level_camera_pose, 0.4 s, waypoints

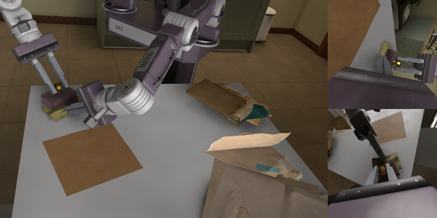R -227 504 701, 56 75 -35, -70 21 -68, 27. L -182 541 656, -68 58 44, -48 -81 33, 2. Camera 559, 10 61 79, 99 -16 0
R443626425556575465430521432027 L455635414432558544452419533002

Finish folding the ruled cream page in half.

R443627425556575466430521432000 L454634415433559545451419533019
